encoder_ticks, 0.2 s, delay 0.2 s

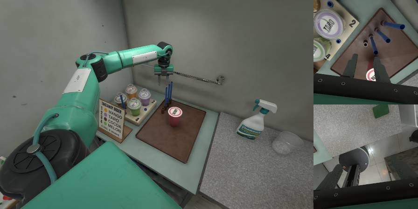R joints -23 133 35 112 -52 80 -140, 489 -308 449, 0 0 -100, 0 -100 0, 110. L joints 90 55 -89 74 -90 91 -120, 675 469 249, -1 0 -100, 66 -75 0, 36. Torso joints 745. Base. Head 40 42. Camera 120 54 693, 57 48 -67, 64 -77 0
1789,3564,2449,3320,1461,2961,459,110,3072,2678,1033,2887,1024,3081,681,36,745,0,0,2048,2504,2526

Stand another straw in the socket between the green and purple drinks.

1791,3563,2450,3320,1462,2963,459,110,3069,2637,1027,2842,1024,3066,666,36,744,0,0,2048,2504,2526
